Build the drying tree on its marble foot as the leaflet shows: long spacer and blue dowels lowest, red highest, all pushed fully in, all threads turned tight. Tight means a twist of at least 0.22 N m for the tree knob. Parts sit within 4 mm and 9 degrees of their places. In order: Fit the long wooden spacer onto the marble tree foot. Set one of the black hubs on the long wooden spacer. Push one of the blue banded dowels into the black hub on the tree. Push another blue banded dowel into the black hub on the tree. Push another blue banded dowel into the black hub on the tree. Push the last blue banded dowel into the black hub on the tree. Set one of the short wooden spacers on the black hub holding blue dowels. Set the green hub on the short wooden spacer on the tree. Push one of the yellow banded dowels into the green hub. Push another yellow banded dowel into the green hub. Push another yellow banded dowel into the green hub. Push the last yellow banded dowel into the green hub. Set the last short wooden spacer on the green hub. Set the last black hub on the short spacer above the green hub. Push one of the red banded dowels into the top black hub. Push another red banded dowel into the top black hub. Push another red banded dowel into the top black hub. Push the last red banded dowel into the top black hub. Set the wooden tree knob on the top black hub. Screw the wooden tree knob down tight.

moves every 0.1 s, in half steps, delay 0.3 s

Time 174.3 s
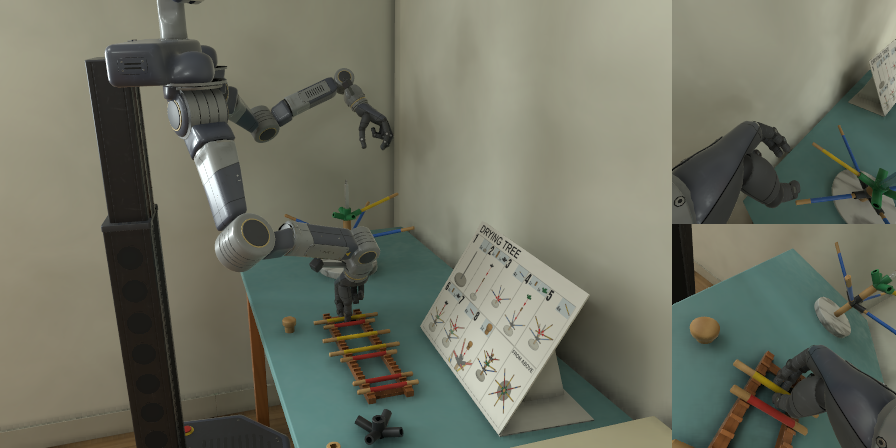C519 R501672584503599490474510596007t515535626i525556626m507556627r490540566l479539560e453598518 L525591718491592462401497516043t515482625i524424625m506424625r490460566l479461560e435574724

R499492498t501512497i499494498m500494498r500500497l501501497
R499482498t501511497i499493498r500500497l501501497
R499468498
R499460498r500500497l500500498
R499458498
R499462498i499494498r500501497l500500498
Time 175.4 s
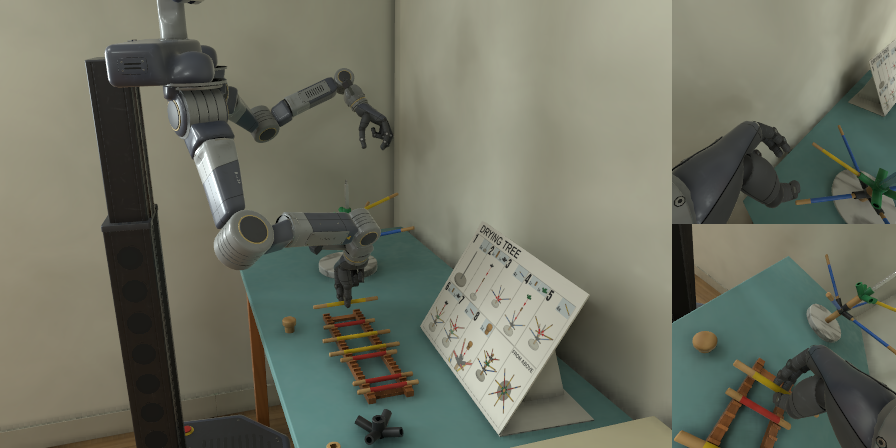C519 R501661584503599490474510596005t515536625i524556626m507556626r490541558l479540553e453596515 L525591718491592462401497516043t515482625i524424625m506424625r490460566l479461560e435574724

R502472515502504499500r499501499l500501499
R508444528504510495500e514490496
R511436538506518491500
R513442541509526488500
R515448540511528487500
R514452538512530486500
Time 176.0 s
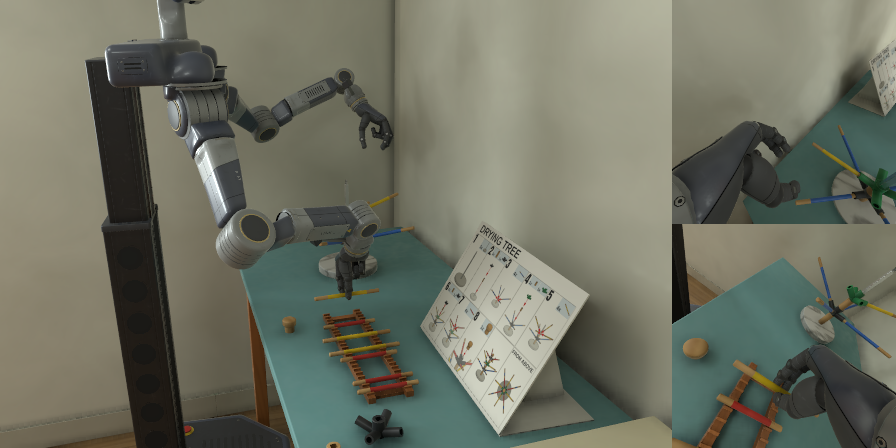C519 R502657586503600491476509597005t515536625i524556626m507556626r490542556l478541551e454595514 L525591717491592462401497516043t515482625i524424625m506424625r490460566l479461560e435574724

R515454536511530484500
R515454536510530485500
R515456536511528487500
R516458535512528486500
R516462535511530484500
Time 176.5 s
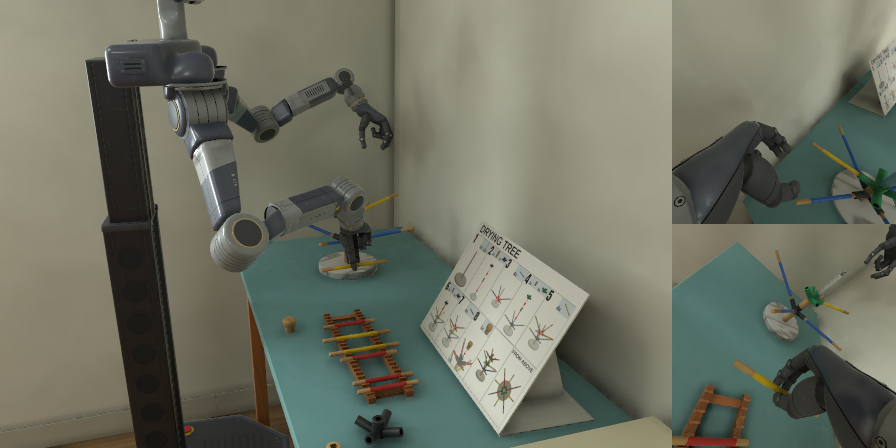C519 R507641598515599498504501600005t515536625i524556626m507556626r490543556l478542551e450598516 L525591718491592462401497516043t515482625i524424625m506424625r490460566l479461560e435574724

R515462536510530485500
R513462537510528485500
R513462537511528484500
R514464538511530484500
R515466540510530485500
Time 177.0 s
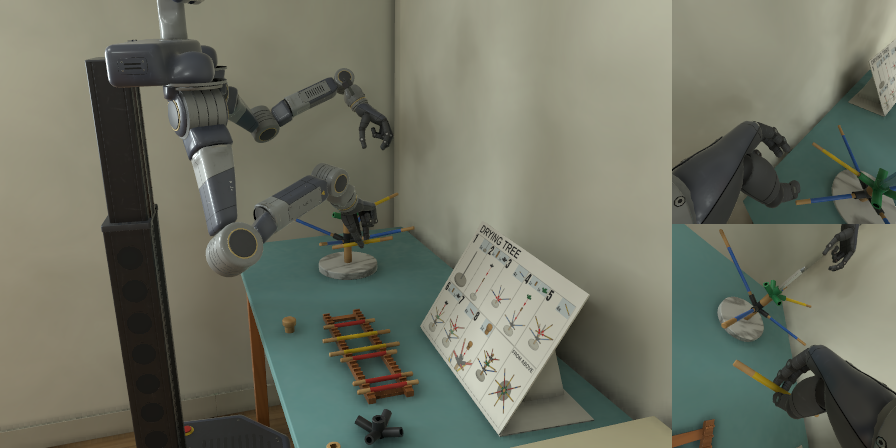C519 R512630608528596502531489595005t515536625i524556626m507556626r490543556l478542551e446604523 L525591718491592462401497516043t515482625i524424625m506424625r490460566l479461560e435574724

R513470544510530485500
R510472548511530484500
R506480552510530485500
R502488557510530485500
R498498562511528484500
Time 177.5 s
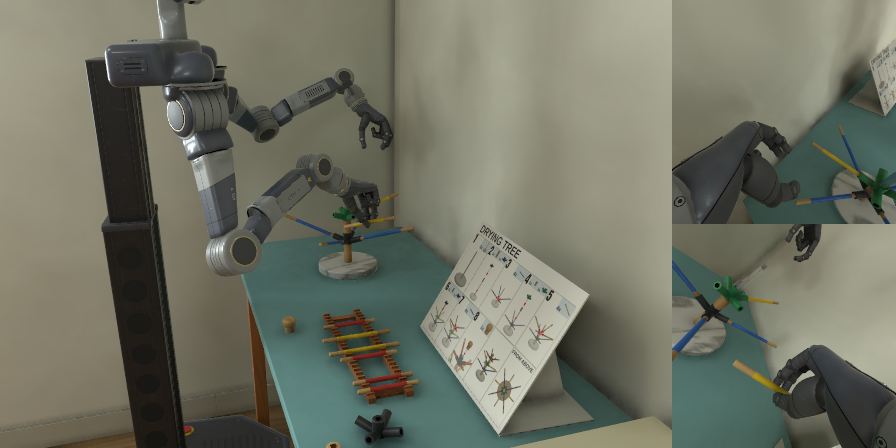C519 R517621620541591502553475581005t515536625i524556626m507556626r490543556l478542551e443612538 L525591718491592462401497516043t515482625i524424625m506424625r490460566l479461560e435574724

R493506562511528484500
R490516557510528485500
R489524551509524488500
R488526538506514491500
R490524522504506495500
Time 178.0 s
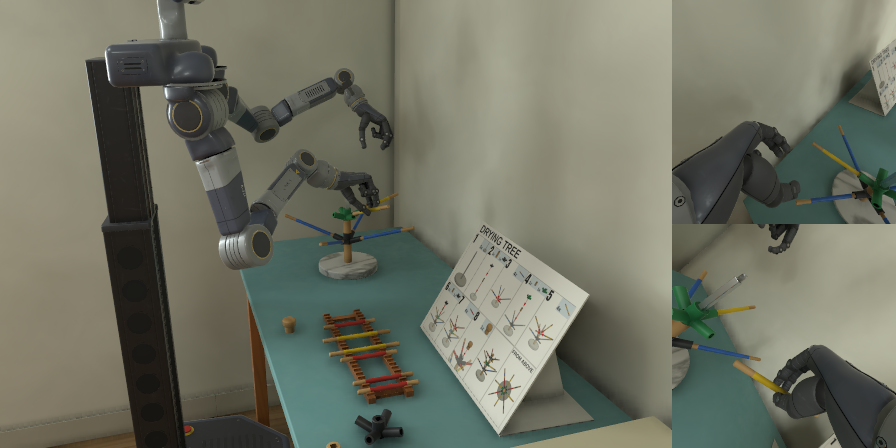C519 R518618636553585497568460561005t515536625i524556626m507556626r490543556l478542551e448613551 L525592718491592462401497516043t515482625i524424625m506424625r490460566l479461560e435574724

R492514507
R496504500
Re512496500
hold
hold
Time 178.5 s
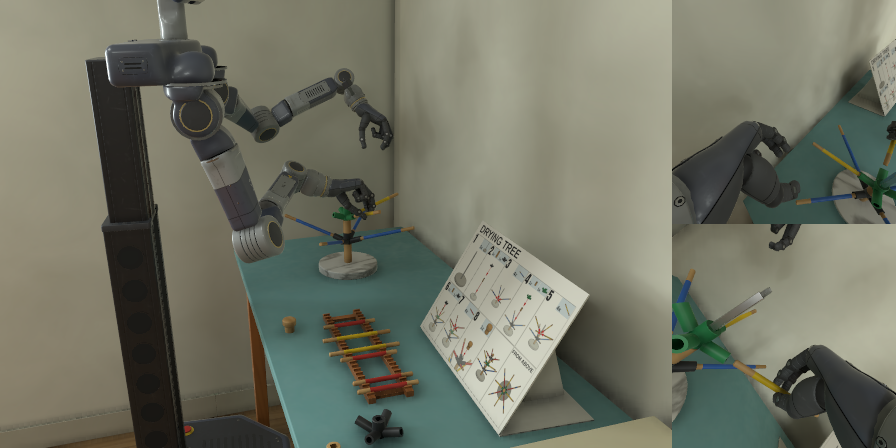C519 R516624645558581494572452550005t515536625i524556626m507556626r490543556l478542551e453611558 L525591718491592462401497516043t515482625i524424625m506424625r490460566l479461560e435574724

hold
hold
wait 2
R500500496
hold
R498498497
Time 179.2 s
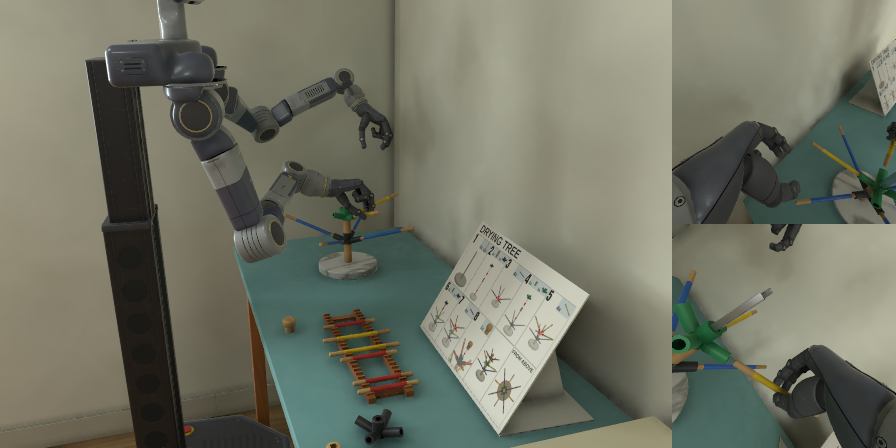C519 R516624645558581494572452550005t515536625i524556626m507556626r490543556l478542551e454611558 L525591718491592462401497516043t515482625i524424625m506424625r490460566l479461560e435574724

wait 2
R497502502
R497504507500498500500
R497502507
R496502505
R495502503
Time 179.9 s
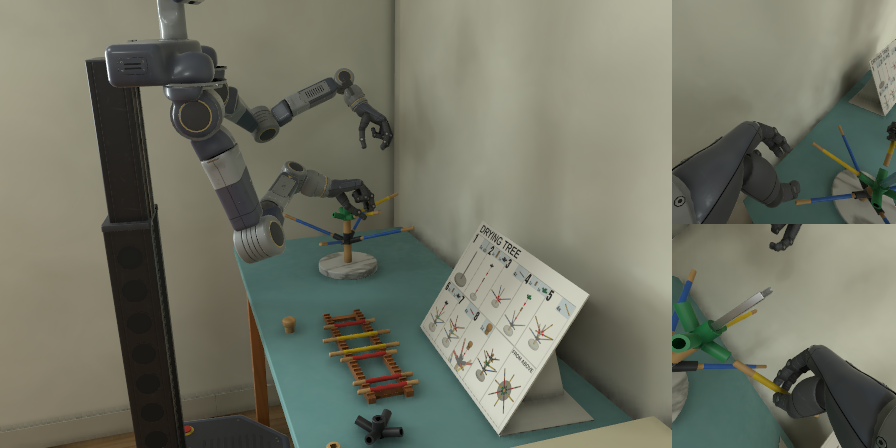C519 R516625645558581494572452550005t515536625i524556626m507556626r490543556l478542551e454611558 L525591718491592462401497516043t515482625i524424625m506424625r490460566l479461560e435574724

R495500503
R495500503
R497500502
hold
Rt502511496
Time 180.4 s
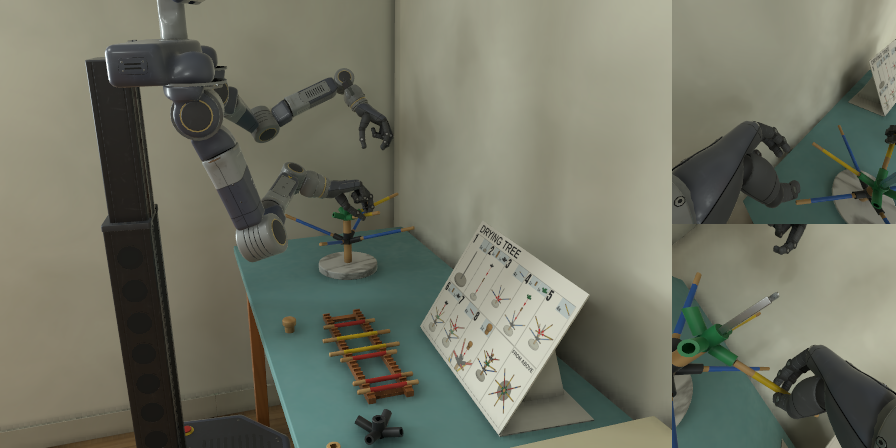C519 R515626647558581495572452551005t515536625i524556626m507556626r490543556l478542551e455611559 L525591718491592462401497516043t515482625i524424625m506424625r490460566l479461560e435574724

hold
hold
hold
R496500500
R494502506
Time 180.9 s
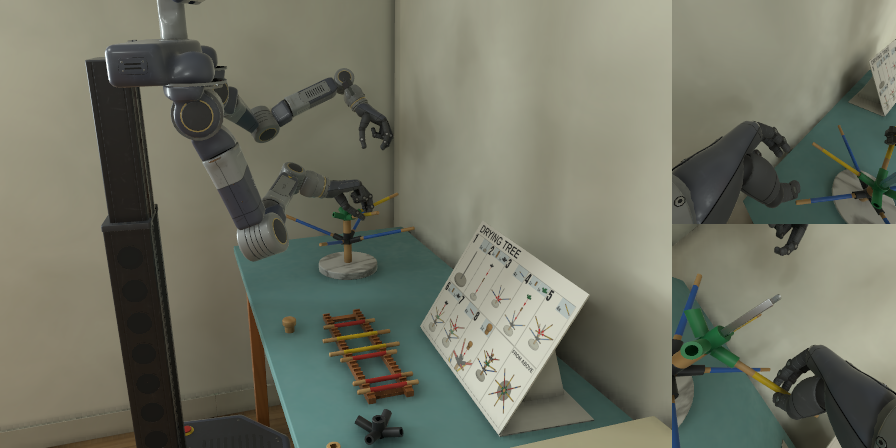C519 R515626648558581495572452551005t515536625i524556626m507556626r490543556l478542551e455611560 L525591718491592462401497516043t515482625i524424625m506424625r490460566l479461560e435574724

R494504509
R492504510
R490502511
R492502510
R492504510
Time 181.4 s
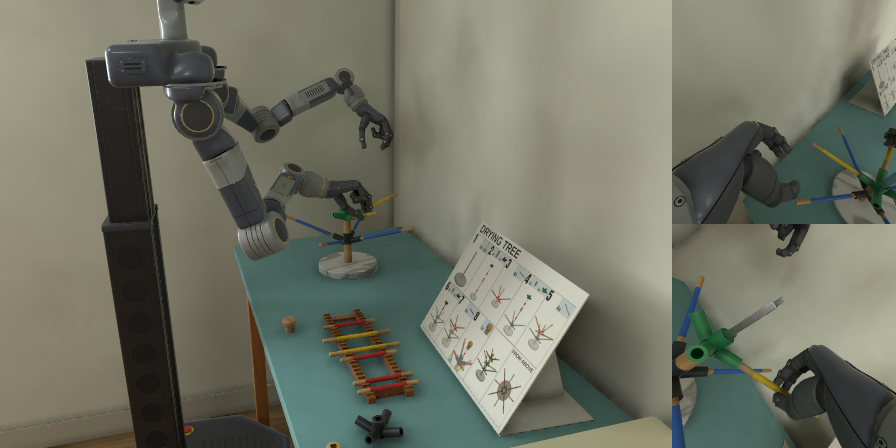C519 R514626649558581495572452551005t515536624i524556626m507556626r490543556l478542551e456610561 L525591718491592462401497516043t515482625i524424625m506424625r490460566l479461560e435574724

R492504510
R492504510
R494504509
R496500505
hold
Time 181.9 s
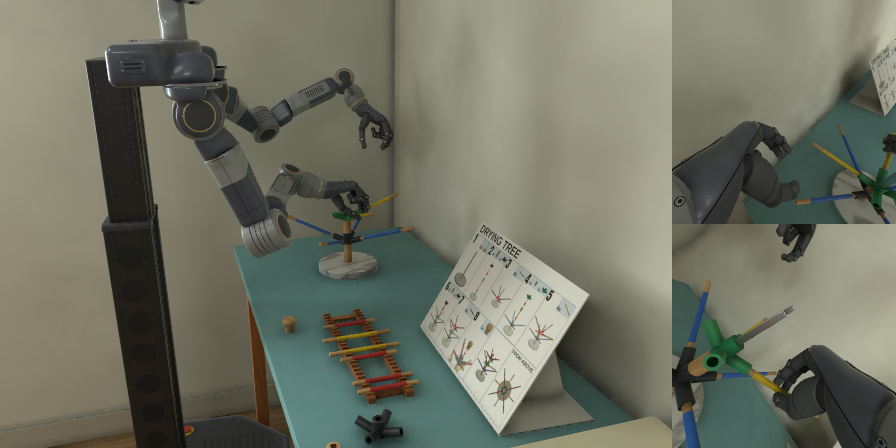C519 R512628653558581494572452551005t515536624i524556626m506556626r490543556l478542551e457610563 L525591718491592462401497516043t515482625i524424625m506424625r490460566l479461560e435574724

hold
hold
R496500500500500500500t502508498i499495498m500495498
Rt501503499i500498499m500498499
Rt500499500i500501500m500501500
Rt500498500i500503500m500503500
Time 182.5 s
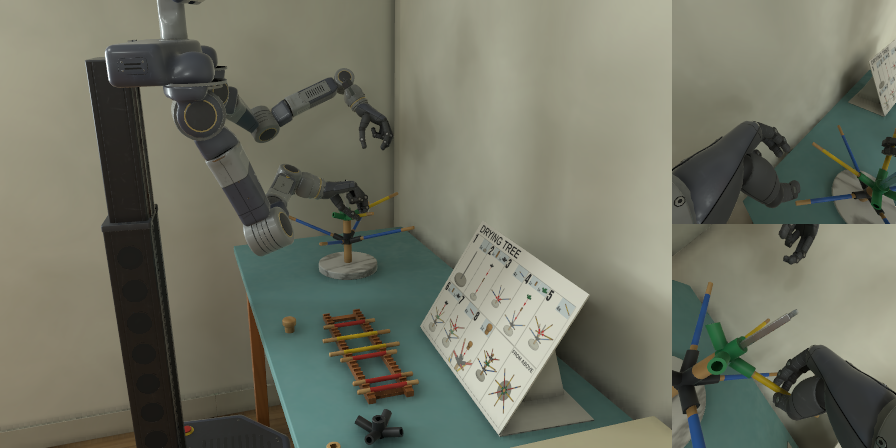C519 R512628654558581494572452551005t515536624i524556626m506556626r490543556l478542551e458609565 L525591718491592462401497516043t515482625i524424625m506424625r490460566l479461560e435574724

Rt500497500i500504500m500504500
Rt500496500i500505500m500505500
Ri500506500m500505500r500500503l500499504
Rr500499504l500499503
Ri499502500r500498507l501498506
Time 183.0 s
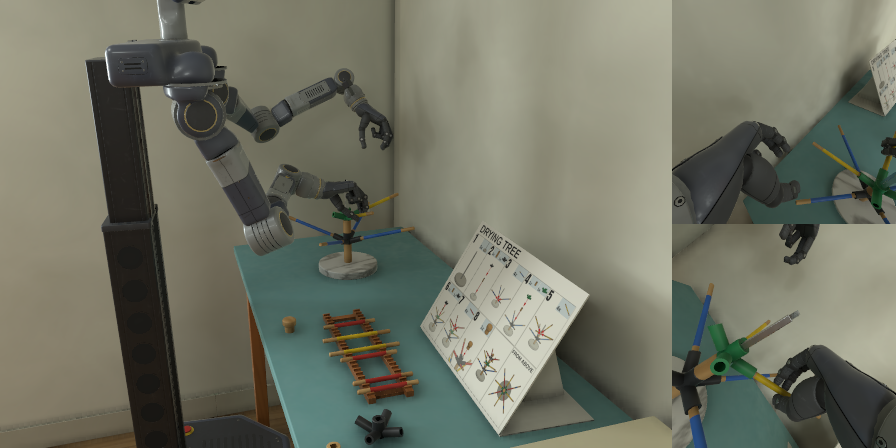C519 R511628655558581494572452551011t515533625i524558626m507559626r490543556l478542551e458609565 L525592718491592462401497516043t515482625i524424625m506424625r490460566l479461560e435574724

Rt501500500r500499504l501499503
Rr500501503l500500503 L496502498
Rr500500502l500500502 L488520503501502502500
R497494495r500500502l501499502 L478542511505506504500
R488474488l501500501 L470560516506508506500
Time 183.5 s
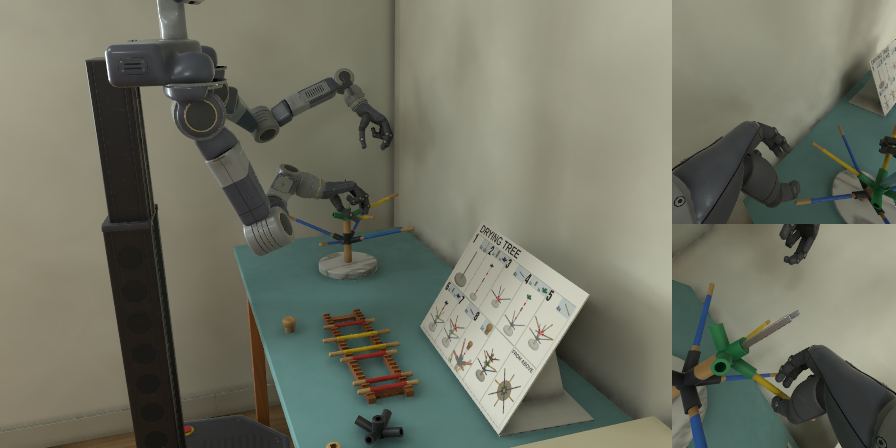C519 R511628654558581494572452551019t515530625i524564626m507564626r490541562l479539556e458609565 L525591718491592462401497516043t515482625i524424625m506424625r490460566l479461560e435574724

R478456476500504500500r500500501l501500501 L465572516507510508500
R477462451503516498500r500499501l500500501 L462578518508512509500
R483480426508526498500 L460578519508514509500e486512497
R489500413508532498500r500499501 L461574517508512509500e487510498
R495512412508534498500 L465570516507510508500
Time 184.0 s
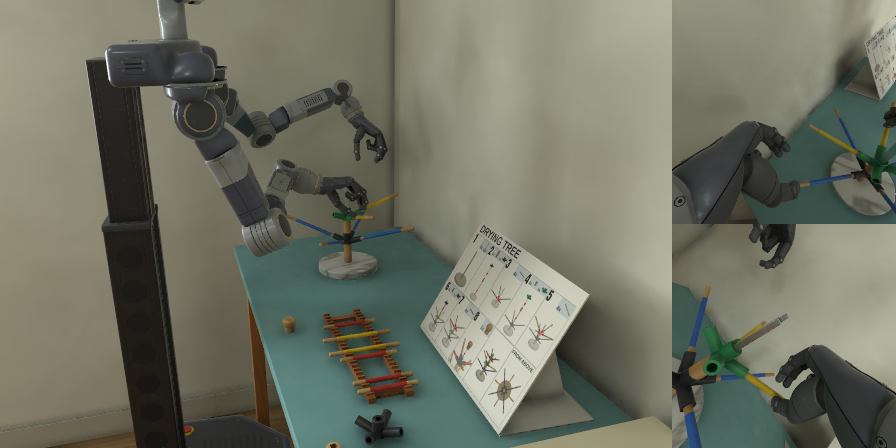C519 R509623652558581494573453550019t515530625i523564626m507564626r490541565l479539559e457610564 L519604721485593466403492521043t515482625i524424625m506424625r490460566l479461560e432579723

R499520417508536498500 L472560515506508506500
R501522420508536498500 L477546512505506504500
R500520423507534496500 L487524506502504503500
R500518423505534497500 L495508499
R498518424506536499500
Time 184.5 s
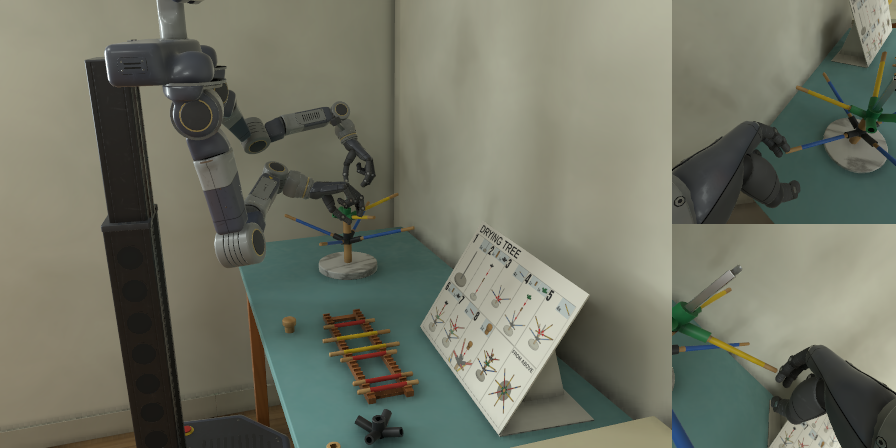C519 R507623632556581485581449527019t515530625i523564626m507564626r490540566l479539560e442615557 L510623726475593473406483530043t515482625i524424625m506424625r490460566l479461560e428583721

R499516426508536498500 L498496497502500499500
R500516427508534498500 L499496498
R501516429507534500500
R501516429507534500500
R501516429509534499500
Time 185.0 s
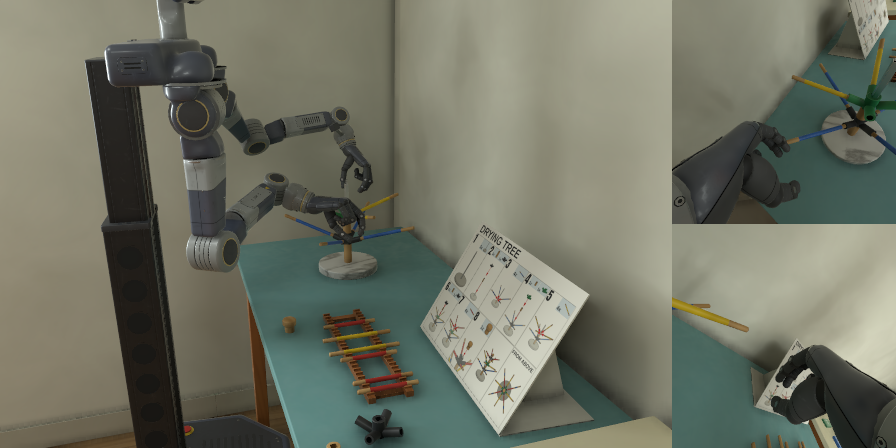C519 R507629610550582472584446492019t515530625i523564626m507564626r490540566l479539560e427616555 L508628728473593475407481532043t515482625i524424625m506424625r490460566l479461560e428584721

R499516428509534499500
R501516429507534500500
R501518429507534500500
R503520428509534499500
R503524428509534499500
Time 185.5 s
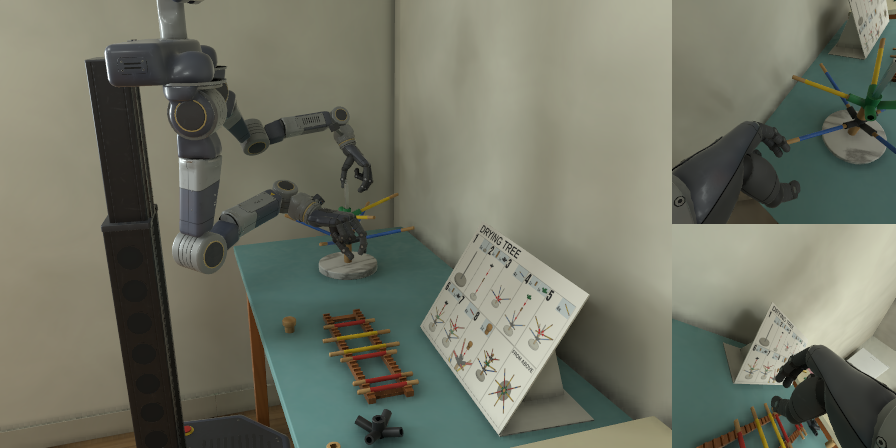C519 R507633590540584464576448462019t515530625i523564626m507564626r490540566l479539560e420616555 L508628728473593476407481532043t515482625i524424625m506424625r490460566l479461560e428584721

R504526430510534501500
R506528429510534501500
R506532429509534499500
R507538428509534499500
R507542428510534501500
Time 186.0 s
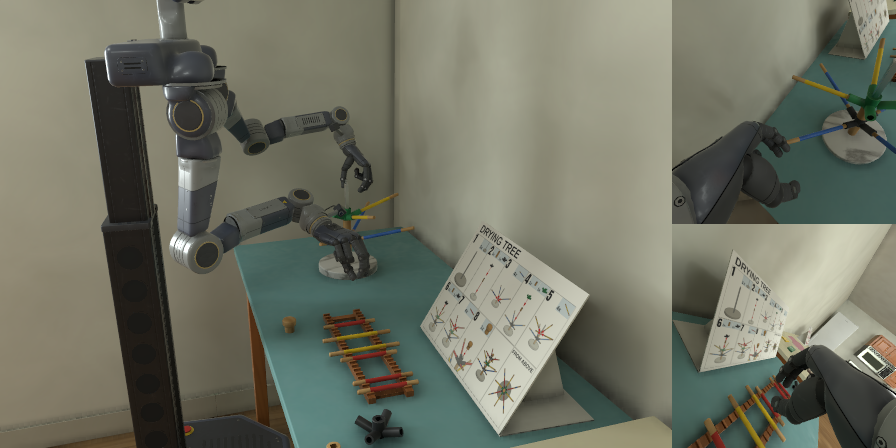C519 R508639573529587460562451438019t515530625i523564626m507564626r490540566l479539560e419616556 L508628728473593476407481532043t515482625i524424625m506424625r490460566l479461560e428584721

R509548429510532501500
R507552438509530499500
R505554457506524499500
R503550477504516500500
R499530491
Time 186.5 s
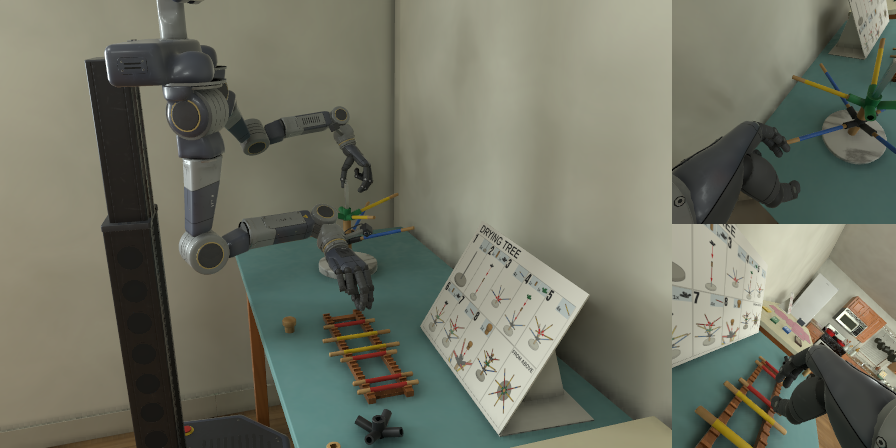C519 R510651552515591462536459416019t515530625i523564626m507564626r490540566l479539560e423616556 L508628728473593476407481532043t515482625i524424625m506424625r490460566l479461560e428584721

hold
R497500499
hold
hold
hold
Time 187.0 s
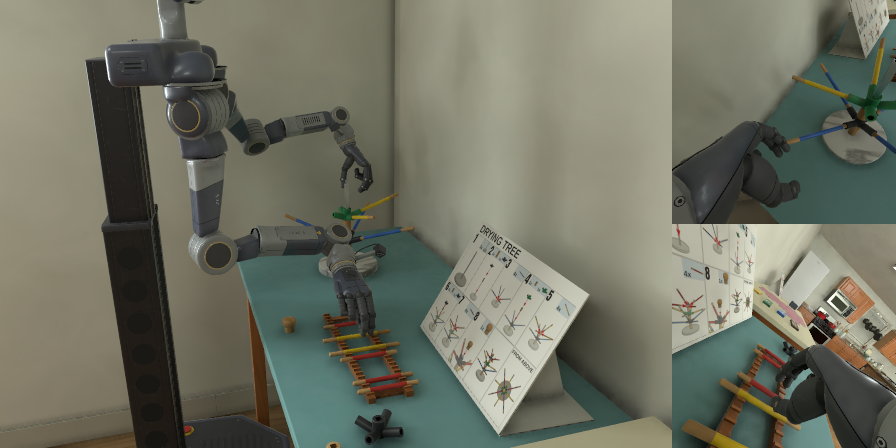C519 R511661546510592463525462411019t515530625i523564626m507564626r490540566l479539560e428616555 L508628728473593476407481532043t515482625i524424625m506424625r490460566l479461560e428584721

hold
R499500498
R500500500
hold
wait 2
R497520499503502501500e511500491
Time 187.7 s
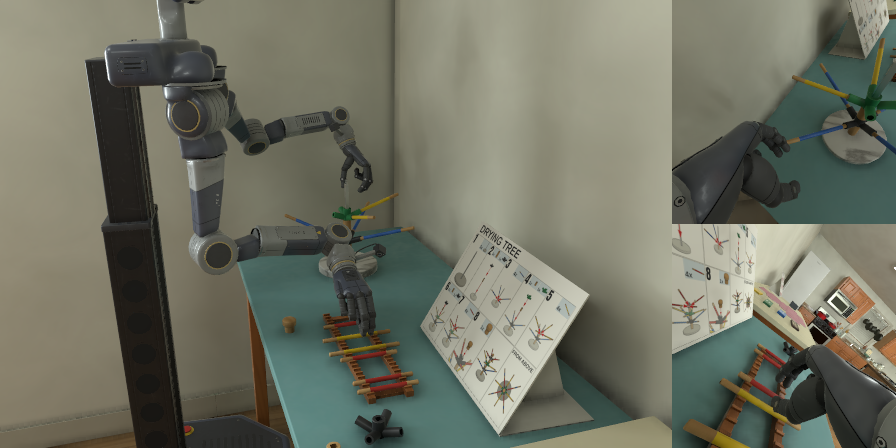C519 R511661547510592463525462411019t515530625i523564626m507564626r490540566l479539560e428616555 L508628728473593476407481532043t515482625i524424625m506424625r490460566l479461560e428584721

R498540501
R500542500
R500534500
R499528498
R497522499
R497512499
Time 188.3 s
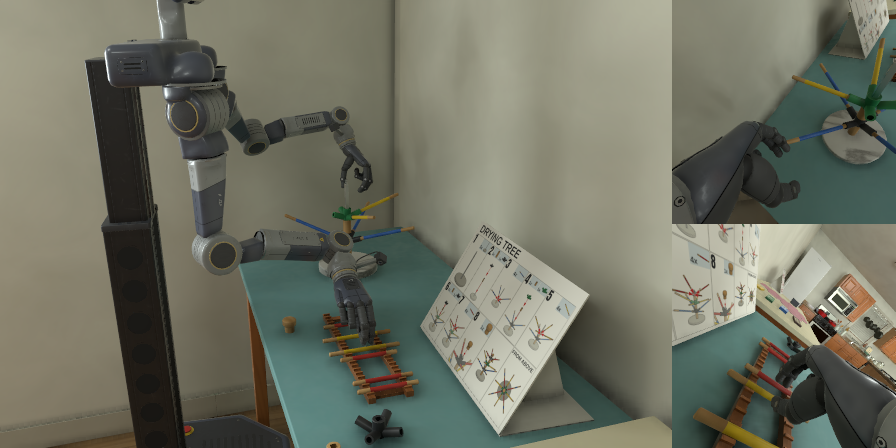C519 R511668547510593464524463410019t515530625i523564626m507564626r490540566l479539560e431616554 L508628728473593476407481532043t515482625i524424625m506424625r490460566l479461560e428584721

R499504498
hold
hold
Rt500505500i500495500m500495500
Rt500506500i500494500m500494500
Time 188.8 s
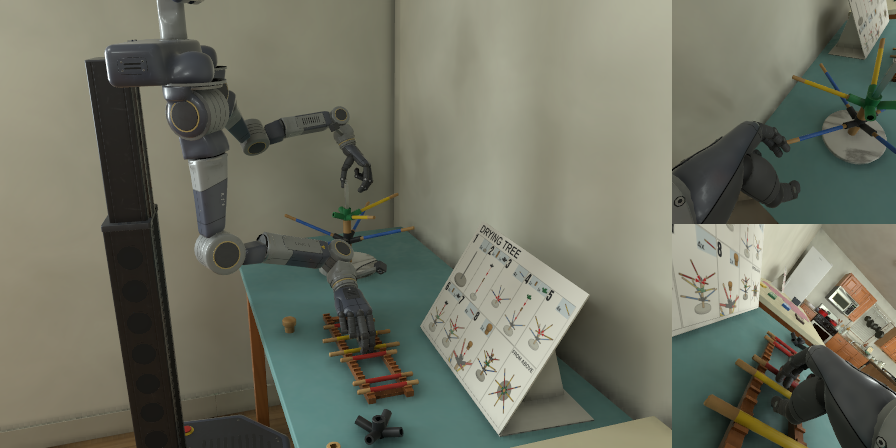C519 R511673547510593464524463410019t515530625i523564626m507564626r490540566l479539560e432616553 L508628728473593476407481532043t515482625i524424625m506424625r490460566l479461560e428584721

Rt500506500i500494500m500494500
Rt500505500i500494500m500494500
Rt500505499m499498499
Ri500497499m499497498
Rt500508497i499496498m499495497r500501498l500500498
Rt501510496i499495497m500494497r500500497l501500497
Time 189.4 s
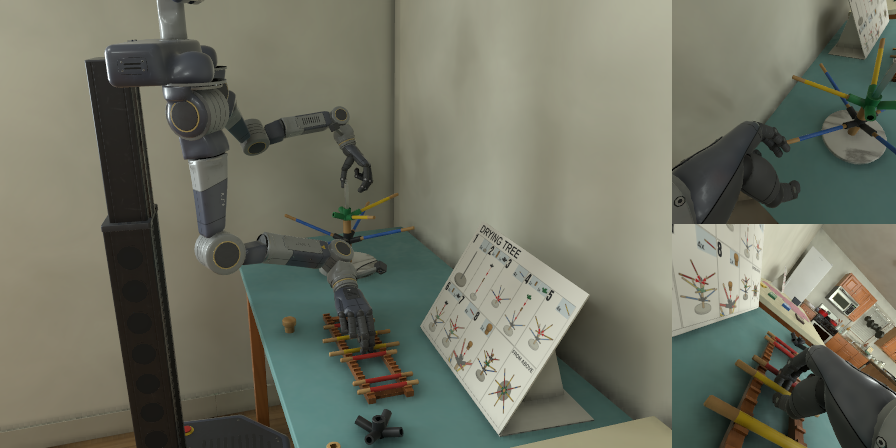C519 R511673547510593464524463410007t515536625i524558626m507558627r490540566l479539560e432616553 L508628728473593476407481532043t515482625i524424625m506424625r490460566l479461560e428584721

R499498498r500500497
R497492499t501509497r500500497l501501497
R497484499r500500497
R497472499
R498460497r500500497l500500498
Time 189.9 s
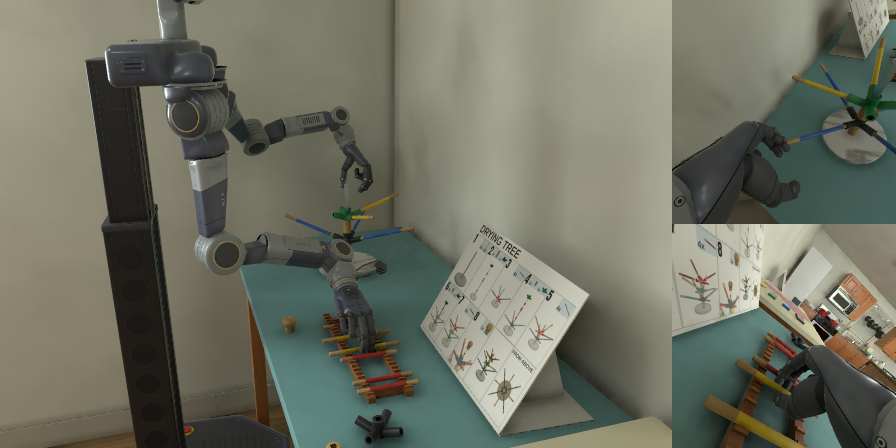C519 R511673547510593464525463410005t515537624i524557625m507557625r490540563l479539557e432616553 L508628728473593476407481532043t515482625i524424625m506424625r490460566l479461560e428584721

R498458497
R499462498
R499476498r500501498l500501498
hold
hold
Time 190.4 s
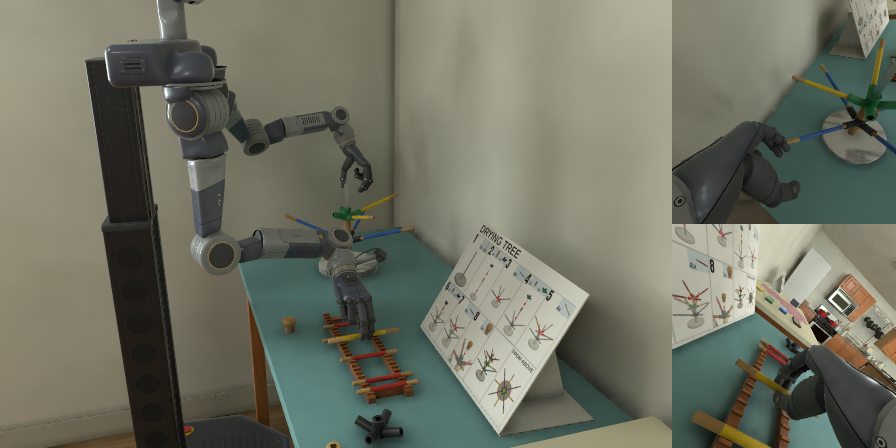C519 R511665547510593464525463410005t515536624i524557625m507557625r490540559l479540554e430616554 L508628728473593476407481532043t515482625i524424625m506424625r490460566l479461560e428584721

Rm499496498r500501499l500501499
hold
hold
R492478517505498501500r499501499
R485458533512498500500
R481456542522496501500
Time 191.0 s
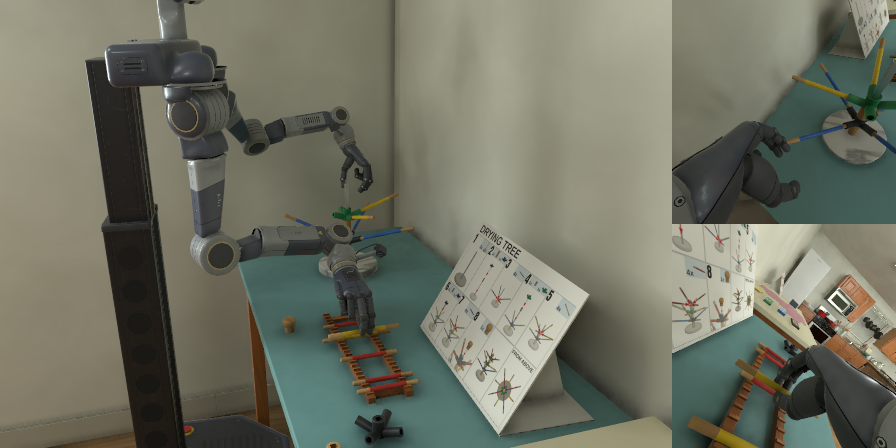C519 R511662547510593464524463410005t515536624i524557625m506557625r490541557l478541551e429616554 L508628728473593476407481532043t515482625i524424625m506424625r490460566l479461560e428584721

R479466543529492501500
R481470542533492501500
R483474541536492502500
R483474541536494502500
R483476541533494501500
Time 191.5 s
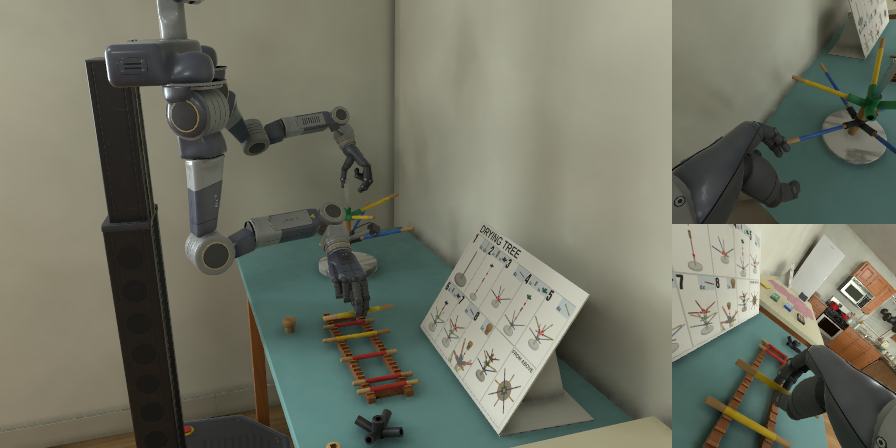C519 R508653557510597479528477407005t515536624i524557625m506557625r489542556l478542551e425616556 L508628728473593476407481532043t515482625i524424625m506424625r490460566l479461560e428584721

R482478544534494503500
R482478544536496502500
R483478545534498503500
R482480548535498504500
R482480551535500504500
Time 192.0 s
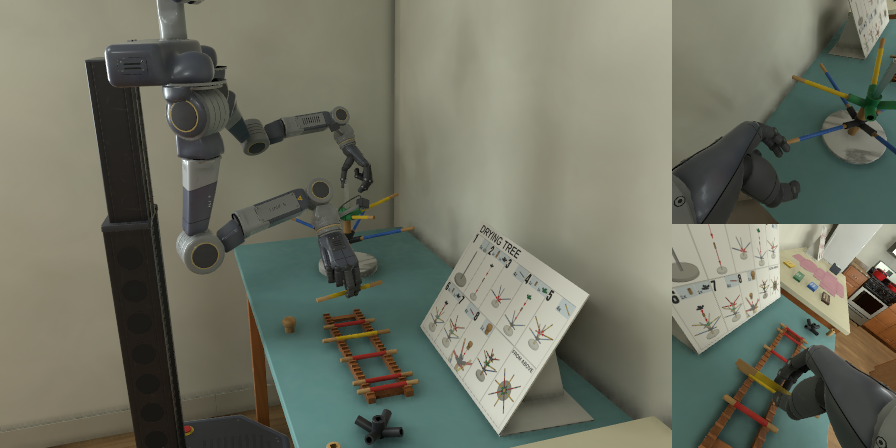C519 R503647570509599512534508406005t515536624i524557625m506557625r489542556l478542551e420616557 L508628728473593476407481532043t515482625i524424625m506424625r490460566l479461560e428584721

R481480554535502507500
R480478559534502510500
R480478564535502511500
R477478570533502515500
R476478576529502517500
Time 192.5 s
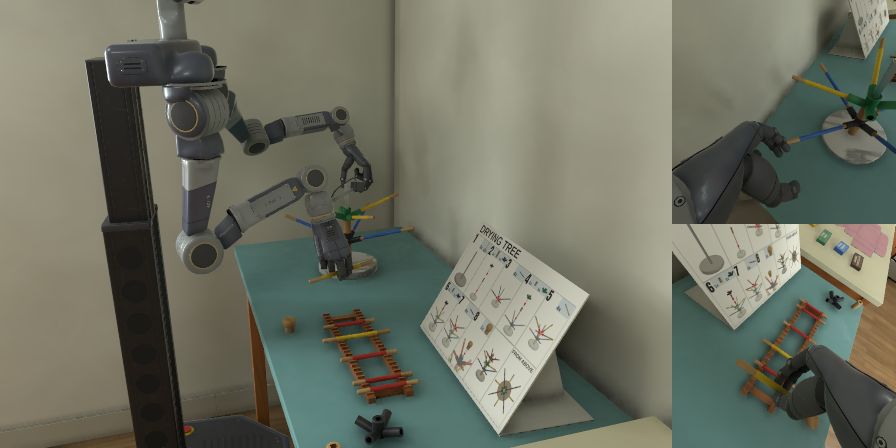C519 R498641586505590543533539414005t515536624i524557625m506557625r489542556l478542551e421616557 L508628728473593476407481532043t515482625i524424625m506424625r490460566l479461560e428584721

R473478582525502522500
R470476586523500526500e580492482
R470474586519498528500
R470476586514496531500
R467474588513492532500
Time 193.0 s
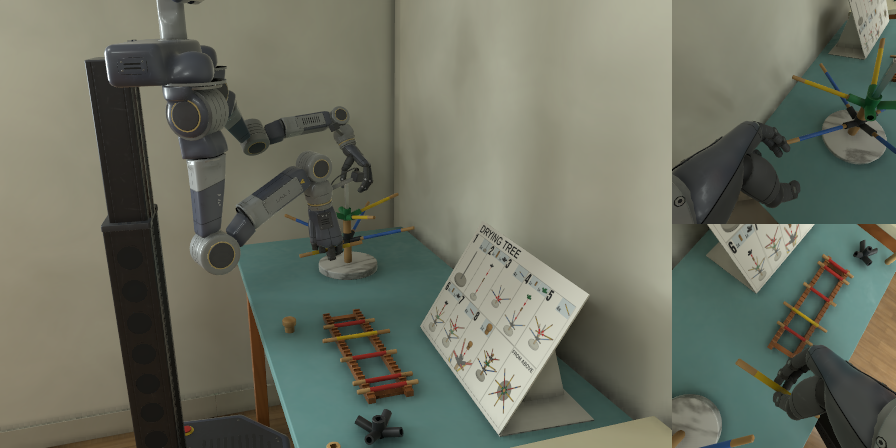C519 R491634607494574567523566428005t515536624i524557625m506557625r489542556l478542551e431616554 L508628728473593476407481532043t515482625i524424625m506424625r490460566l479461560e428584721

R467474588510490532500
R467474588507490531500
R467476588506490529500
R469478587506488525500
R469482584506488522500
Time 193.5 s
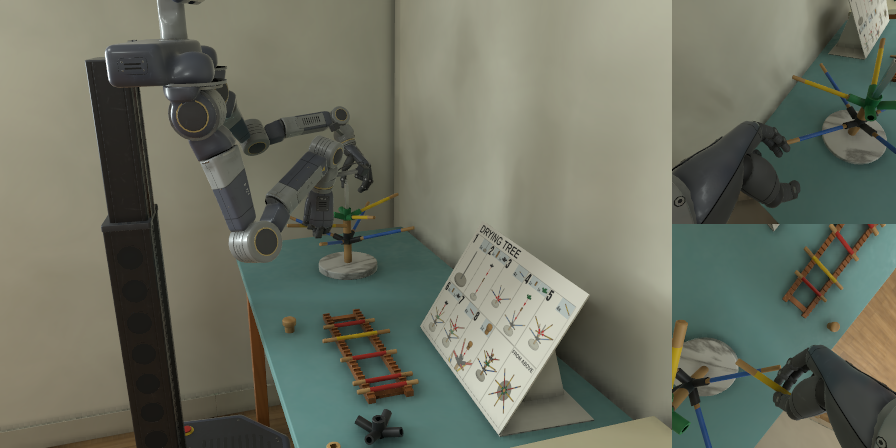C519 R482627632471561574506578438005t515536624i524557625m506557625r489542556l478542551e453611557 L508628728473593476407481532043t515482625i524424625m506424625r490460566l479461560e428584721

R477490575504488518500e536470548
R488500561504492514500e529472541
R500512538502496508500
R509520518502498503500
R509516504
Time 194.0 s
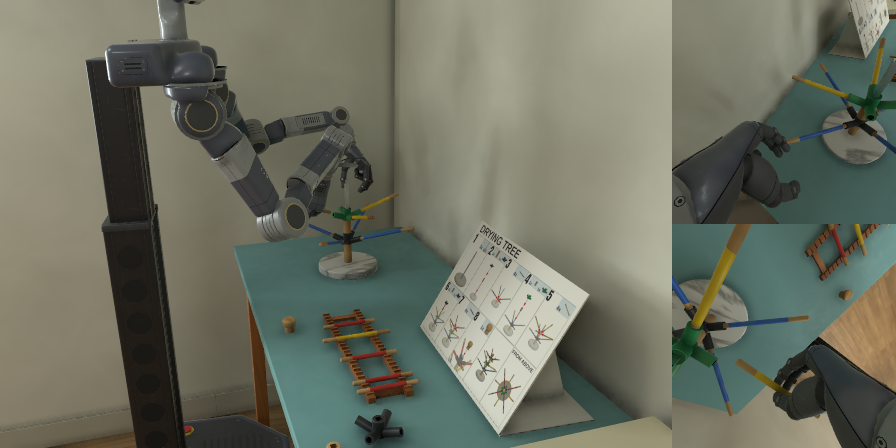C519 R473622653452550572495580441005t515536624i524557625m506557625r489542556l478542551e467603571 L508628728473593476407481532043t515482625i524424625m506424625r490460566l479461560e428584721

L498498497
hold
hold
hold
hold
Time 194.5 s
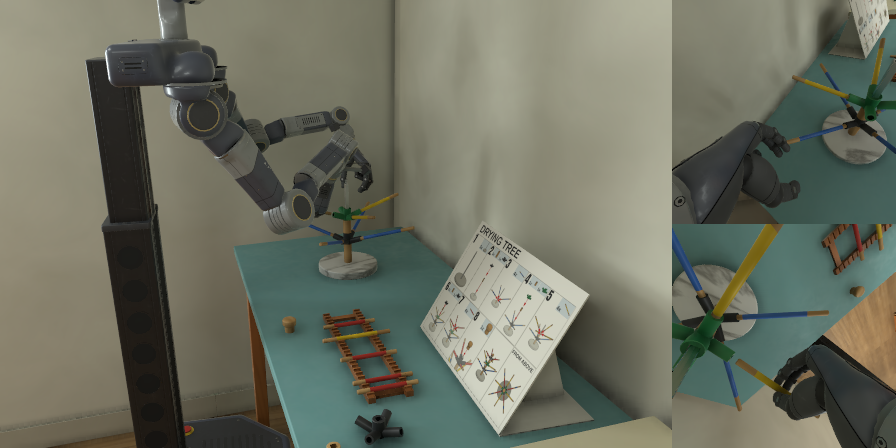C519 R474625661447546571492581442005t515536624i524557625m506557625r489542556l478542551e469601575 L508628728473593476407481532043t515482625i524424625m506424625r490460566l479461560e428584721

hold
R502500499
R503502501502498499500t500510497i499495498m500496499
R505504501
R505502501
R504500500
R502500499
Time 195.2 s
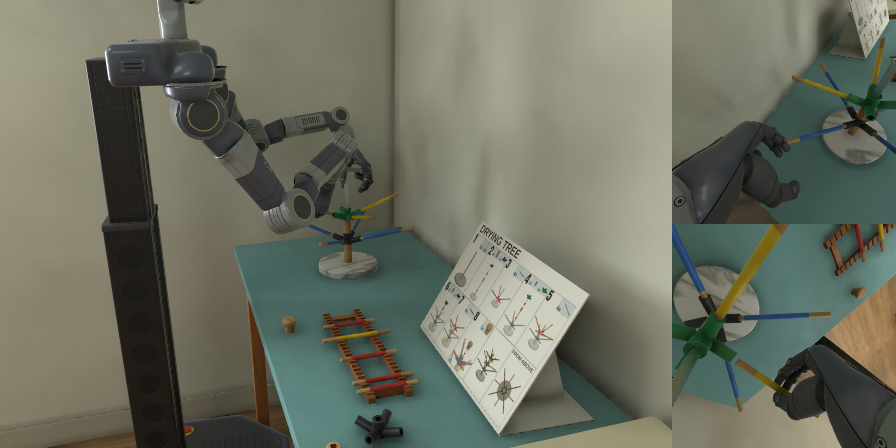C519 R475625661447546571493581442005t515536624i524557625m506557625r489542556l478542551e469601575 L508628728473593476407481532043t515482625i524424625m506424625r490460566l479461560e428584721

R502502499
R502502499
R502500499
hold
hold
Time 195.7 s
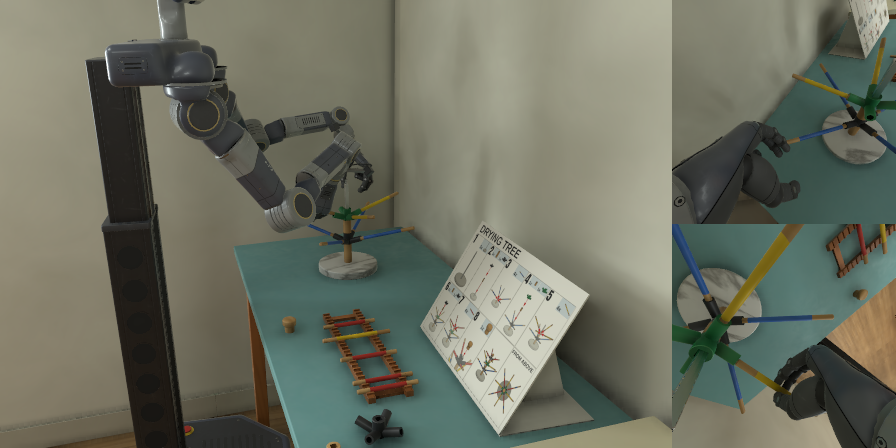C519 R476626662446546571493581442005t515537624i524556625m506557626r489542556l478542551e469600576 L508628728473593476407481532043t515482625i524424625m506424625r490460566l479461560e428584721

hold
hold
R495498496
R492496495
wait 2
Rt503510497i499495499
hold
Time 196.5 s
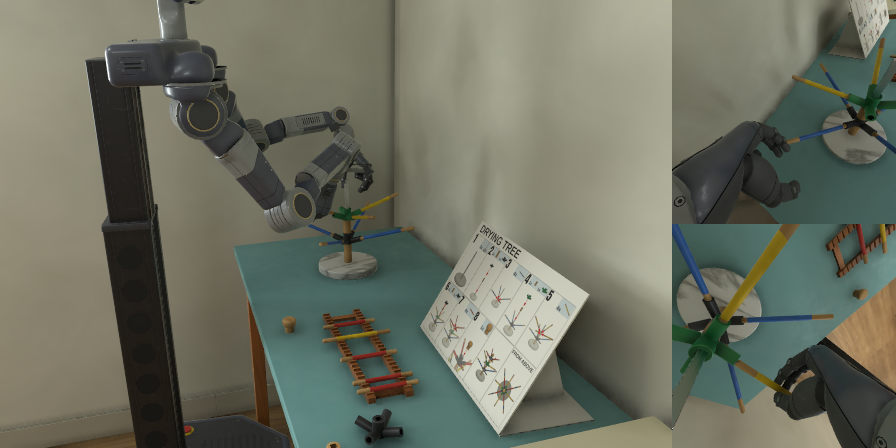C519 R476626662447546571493581442005t514537624i524556625m506557626r489542556l478542551e469601575 L508628728473593476407481532043t515482625i524424625m506424625r490460566l479461560e428584721

R498498497
hold
hold
R501500497501498502500
R503500498500498504500
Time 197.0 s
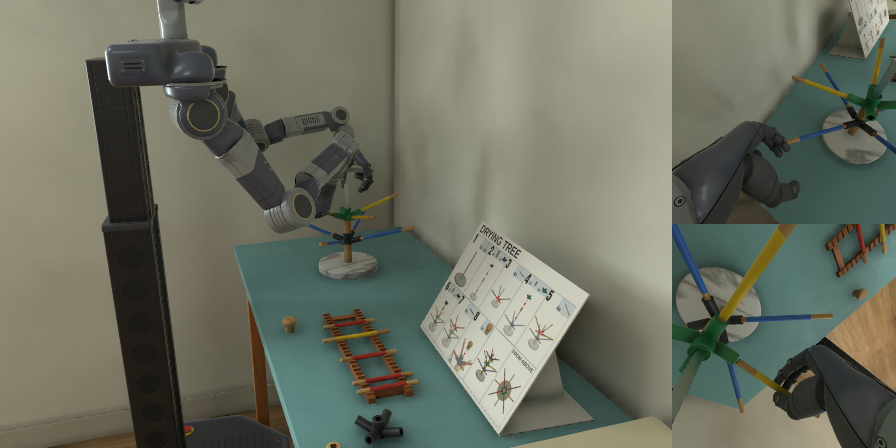C519 R475626662447546571493581442005t515537624i524557625m506557626r489542556l478542551e469601575 L508628728473593476407481532043t515482625i524424625m506424625r490460566l479461560e428584721

R503500498499498503500
R502500499
hold
hold
hold
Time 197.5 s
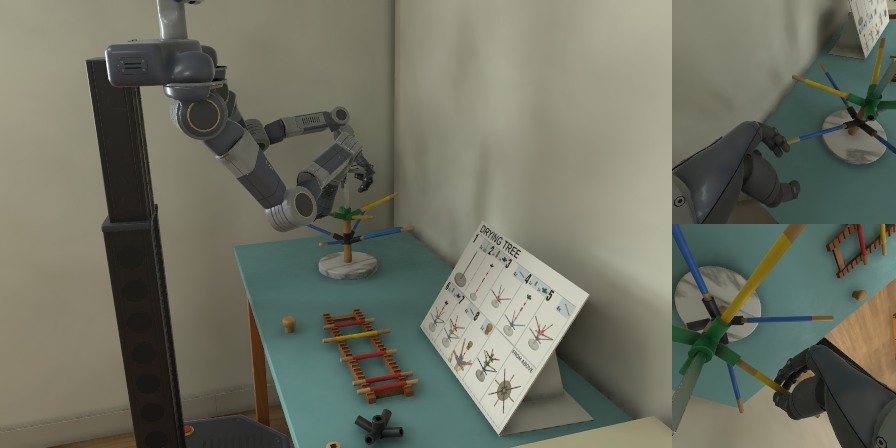C519 R476626661445545570492581442005t515537624i524557626m506557626r489542556l478542551e470600576 L508628728473593476407481532043t515482625i524424625m506424625r490460566l479461560e428584721

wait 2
R503500501500502500500
R505502501499502498500
R508504502
R511506503
R512506504502502499500
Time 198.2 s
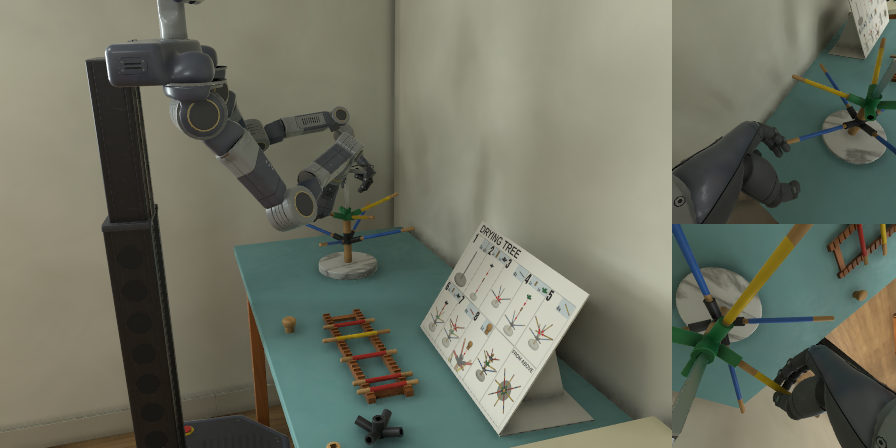C519 R477626662445545570492581442005t515537624i524557626m506557626r489542556l478542551e470600576 L508628728473593476407481532043t515482625i524424625m506424625r490460566l479461560e428584721

R512504504
R511504503501500497500
R511504503501500497500
R510504501
R508504502
